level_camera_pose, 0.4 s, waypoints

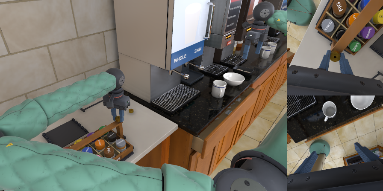R 560 389 1012, 0 100 0, 82 0 58, 110. L -129 585 735, 0 100 0, -93 0 38, 26. Base. Camera 717, -1 53 85, 100 2 0
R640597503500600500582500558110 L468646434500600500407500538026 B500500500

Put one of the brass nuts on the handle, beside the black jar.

L468646434500600500471500596001
